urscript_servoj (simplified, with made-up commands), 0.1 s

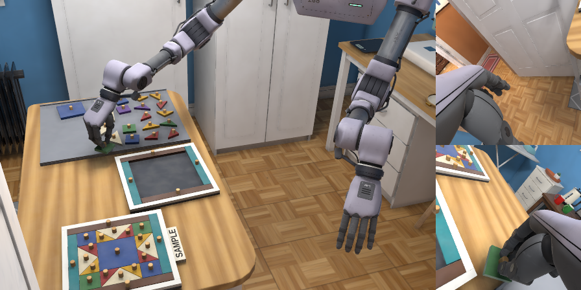R joints 4 42 76 38 -47 8, 481 -595 79, 0 1 -100, 97 -26 0, 4, tips 15 35 125, 21 57 126, 5 51 126, -11 41 61, -27 39 55. L joints 19 -12 81 -12 -63 2, 594 186 104, 0 0 -100, -100 0 0, 96, tips 15 12 123, 26 -105 124, 5 -106 125, -16 -106 122, -40 -102 103. Torso joints 716. Base. Camera 1466 193 894, -77 -31 -56, -38 92 1
right: servoj([0.0701, 0.7324, 1.3282, 0.6619, -0.8162, 0.1338])
right: rq_move(245)
right: set_thumb([0.015, 0.035, 0.125])
right: set_index([0.021, 0.057, 0.126])
right: set_middle([0.005, 0.051, 0.126])
right: set_ring([-0.011, 0.041, 0.061])
right: set_little([-0.027, 0.039, 0.055])
left: servoj([0.3347, -0.2031, 1.4162, -0.2178, -1.1082, 0.0350])
left: rq_move(0)
left: set_thumb([0.015, 0.012, 0.123])
left: set_index([0.026, -0.105, 0.124])
left: set_middle([0.005, -0.106, 0.125])
left: set_ring([-0.016, -0.106, 0.122])
left: set_little([-0.040, -0.102, 0.103])
set_torso([0.716])
set_base([0.000, 0.000, 0.0000])

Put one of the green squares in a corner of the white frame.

right: servoj([0.1562, 0.5904, 1.3158, 0.3695, -0.8945, 0.3559])
right: rq_move(255)
right: set_thumb([0.016, 0.041, 0.123])
right: set_index([0.021, 0.053, 0.125])
right: set_middle([0.005, 0.050, 0.125])
left: servoj([0.3353, -0.2020, 1.4164, -0.2153, -1.1092, 0.0347])
set_base([0.000, 0.000, -0.0001])
